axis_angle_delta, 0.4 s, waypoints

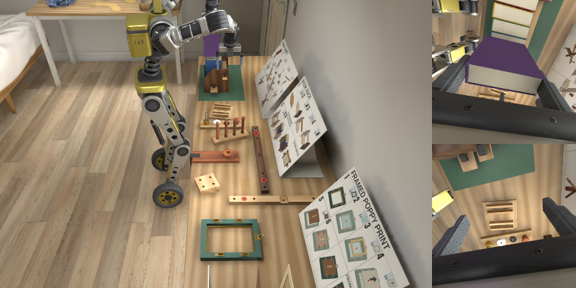R 381 -126 219, 0 1 -100, 99 -16 0, 110. L 316 40 334, 0 1 -100, 99 -16 0, 94. Base. Camera 42 -1730 1068, 13 75 -65, 99 -16 0

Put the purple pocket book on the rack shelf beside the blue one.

right position: 0.0 0.0 0.0; rotation: 0.94 -0.22 -0.28 0.1
left position: -0.5 -3.0 -1.6; rotation: -0.13 -0.18 0.98 0.5; gripper: 8.1
base: 0.0 0.0 0.0
